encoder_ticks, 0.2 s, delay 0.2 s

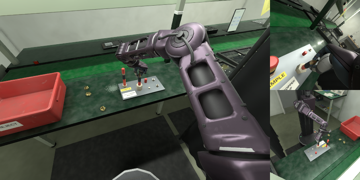R joints 111 8 -134 68 91 -78 118, 611 -120 881, 1 -1 -100, 47 -88 1, 7, tips 12 26 104, 13 53 105, 6 38 53, -8 35 48, -18 34 43. Torso joints 550. Camera 123 -20 1275, 68 -10 -72, -15 -99 -1
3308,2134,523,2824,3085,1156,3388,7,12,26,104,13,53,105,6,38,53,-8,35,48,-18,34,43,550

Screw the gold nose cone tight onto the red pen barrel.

3314,2338,616,3043,2860,1404,3008,11,12,23,104,13,55,105,6,38,53,-8,34,47,-18,33,43,550
